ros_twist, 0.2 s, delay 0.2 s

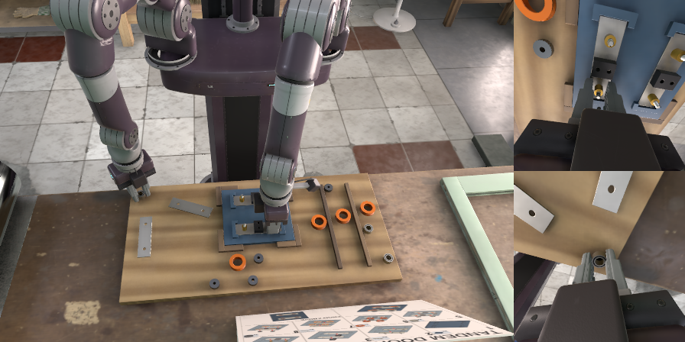R 315 -292 35, 0 0 -100, 51 -86 0, 21. L 440 34 45, 0 0 -100, -100 0 0, 20. Base. Camera 938 -75 899, -61 8 -79, 10 100 3

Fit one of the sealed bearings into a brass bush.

right_twist: {linear: {x: 0.008, y: 0.005, z: 0.094}, angular: {x: 0.00, y: 0.01, z: 0.02}}
right_gripper: {position: 0.000}
left_twist: {linear: {x: 0.005, y: 0.007, z: 0.090}, angular: {x: 0.01, y: 0.01, z: 0.02}}
left_gripper: {position: 0.020}
cmd_vel: {linear: {x: 0.000, y: 0.000}, angular: {z: 0.00}}
